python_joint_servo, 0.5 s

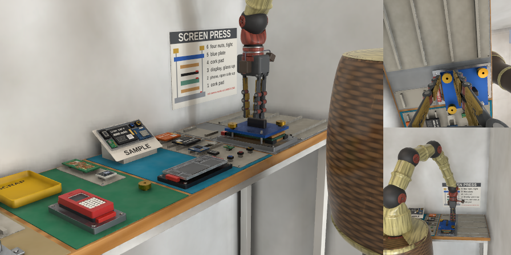R joints 30 38 36 75 0 31 -110, 567 -303 69, 0 0 -100, -99 16 0, 35. Torso joints 418. Base. Camera -94 852 366, 60 -76 -25, -79 -61 -2
arm.servo_j([0.516, 0.660, 0.633, 1.310, 0.005, 0.536, -1.926])
arm.gripper.move(0.035)
torso.move(0.418)
base.move(0.000, 0.000, 0.000)

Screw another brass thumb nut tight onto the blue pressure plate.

arm.servo_j([0.516, 0.660, 0.633, 1.309, 0.000, 0.539, -2.899])
arm.gripper.move(0.022)
